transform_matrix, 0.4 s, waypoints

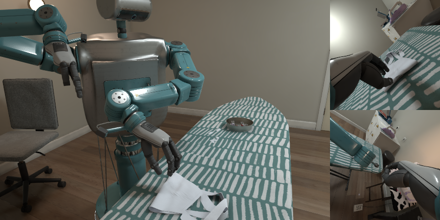R 432 -195 253, 0 0 -100, 98 17 0, 0, tips 33 78 95, 29 110 121, 5 41 64. L 606 18 52, 19 18 -97, -69 -68 -26, 21, tips 15 -29 124, 21 -65 126, 4 -64 125. Camera 1093 -120 378, -91 28 -30, 30 95 -4
right matrix: -0.173 0.985 0.000 0.432 0.985 0.173 -0.001 -0.195 -0.001 0.000 -1.000 0.253; gripper: 0.000; thumb: 0.033 0.078 0.095; index: 0.029 0.110 0.121; middle: 0.005 0.041 0.064
left matrix: 0.704 -0.685 0.187 0.606 -0.710 -0.681 0.178 0.018 0.006 -0.258 -0.966 0.052; gripper: 0.021; thumb: 0.015 -0.029 0.124; index: 0.021 -0.065 0.126; middle: 0.004 -0.064 0.125

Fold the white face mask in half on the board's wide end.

right matrix: -0.173 0.985 0.000 0.432 0.985 0.173 -0.002 -0.195 -0.002 0.000 -1.000 0.253; thumb: 0.033 0.078 0.094; index: 0.029 0.109 0.122
left matrix: 0.702 -0.712 -0.035 0.580 -0.713 -0.700 -0.041 0.031 0.005 0.053 -0.999 0.068; index: 0.021 -0.065 0.125
